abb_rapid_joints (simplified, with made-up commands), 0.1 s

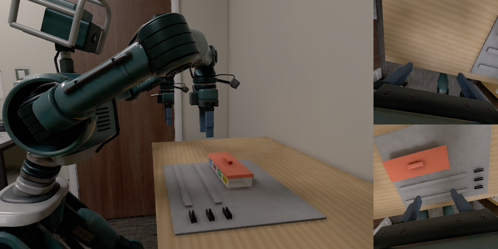R joints 117 30 -100 102 -67 90 -111, 424 -97 168, 2 -1 -100, 0 -100 1, 72. L joints 102 70 -79 125 -74 105 -123, 344 282 147, 0 0 -100, 0 -100 0, 110. Torso joints 267. Base. Camera 258 -800 305, 15 98 -16, 99 -16 -2
T_ROB_R: MoveAbsJ [117.5,30.5,-99.6,101.6,-67.0,90.1,-110.6], v10, fine, tool0;
T_ROB_R: g_MoveTo 71.8;
T_ROB_L: MoveAbsJ [101.6,70.0,-79.4,124.6,-74.0,105.2,-122.9], v10, fine, tool0;
T_ROB_L: g_MoveTo 110.0;
Set_torso [266.7];
Set_base [0.0,0.0,0.0];

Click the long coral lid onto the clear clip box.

T_ROB_R: MoveAbsJ [118.0,31.7,-99.1,103.2,-66.2,90.9,-110.0], v100, fine, tool0;
Set_base [-0.1,-0.1,0.0];
